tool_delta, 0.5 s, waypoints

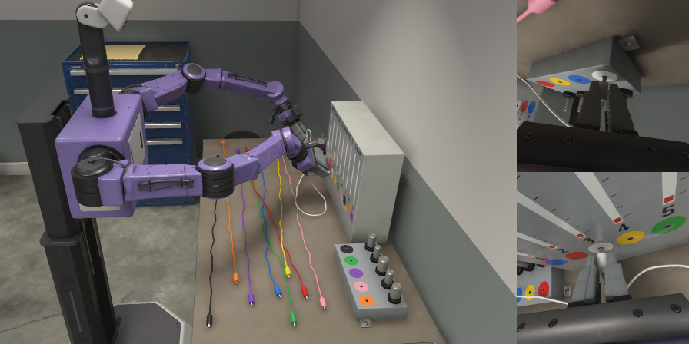R 232 738 1307, 69 66 30, 8 34 -94, 12. L 197 763 1635, 57 71 -41, 58 1 81, 12. Base. Camera 1684, 1 50 87, 100 -2 0

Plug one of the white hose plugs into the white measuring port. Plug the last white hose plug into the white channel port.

R514505519499502500488 L518505521501504500488 B500500500
